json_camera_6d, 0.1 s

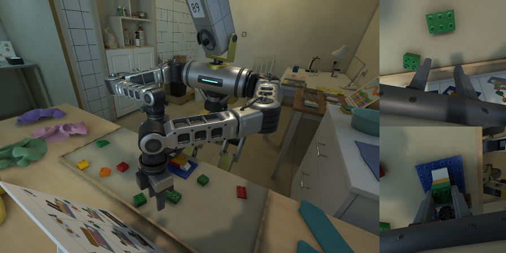R -136 74 719, -5 87 48, 51 -39 76, 30. L -95 206 488, -5 87 49, 59 42 -69, 41. Base. Camera 493, 5 -87 -49
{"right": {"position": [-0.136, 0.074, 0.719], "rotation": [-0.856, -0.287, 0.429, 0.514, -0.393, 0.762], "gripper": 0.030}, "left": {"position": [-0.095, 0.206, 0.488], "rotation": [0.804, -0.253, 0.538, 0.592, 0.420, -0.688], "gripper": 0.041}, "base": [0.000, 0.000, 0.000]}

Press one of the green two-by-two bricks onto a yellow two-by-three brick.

{"right": {"position": [-0.137, 0.082, 0.723], "rotation": [-0.856, -0.286, 0.430, 0.514, -0.396, 0.761], "gripper": 0.000}, "left": {"position": [-0.095, 0.207, 0.488], "rotation": [0.805, -0.254, 0.537, 0.592, 0.420, -0.688], "gripper": 0.041}, "base": [0.000, 0.000, 0.000]}
